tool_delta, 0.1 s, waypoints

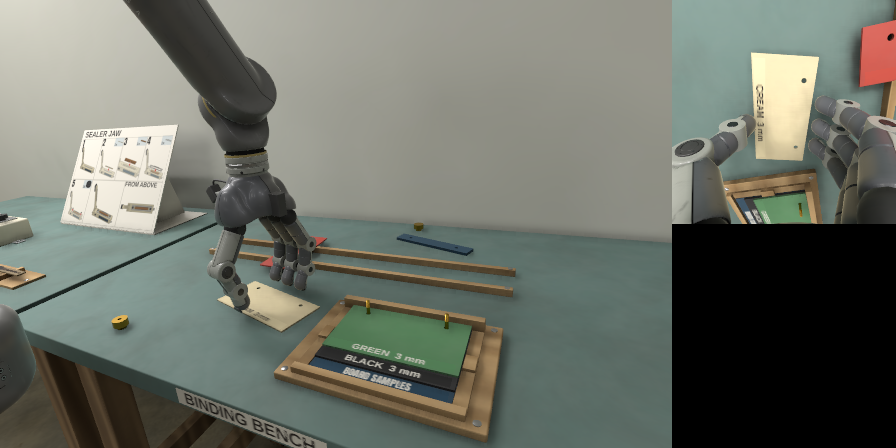R -132 266 541, 0 100 0, 65 0 76, 68, tips 0 -47 176, 30 45 178, 0 45 178, -30 45 178. Base. Camera 302, -3 31 95, 100 8 0

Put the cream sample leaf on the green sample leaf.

R500499510500499501501t500499500
